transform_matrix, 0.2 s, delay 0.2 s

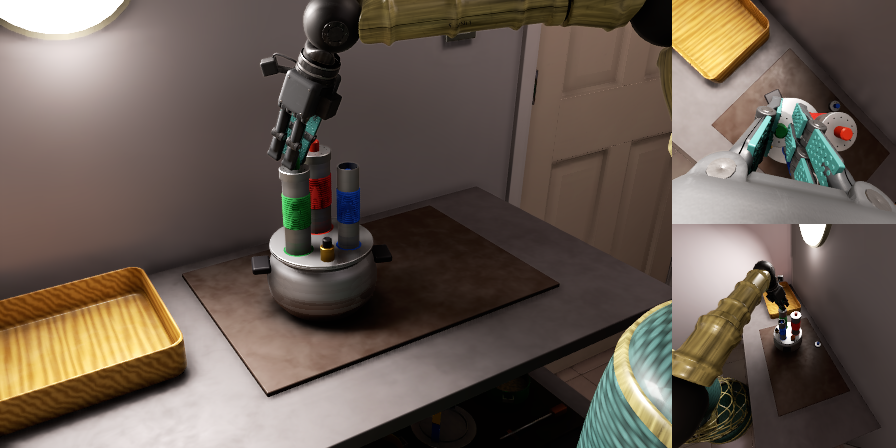R 763 29 316, 37 12 -92, 29 -96 0, 17. Base. Camera -68 653 702, 67 -59 -45, -66 -75 -2
matrix: 0.881 0.289 0.374 0.763 0.265 -0.957 0.116 0.029 0.391 -0.003 -0.920 0.316; gripper: 0.017
base: 0.000 0.000 0.000

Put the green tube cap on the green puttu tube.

matrix: 0.886 0.290 0.362 0.764 0.268 -0.957 0.110 0.029 0.378 0.000 -0.926 0.313; gripper: 0.032
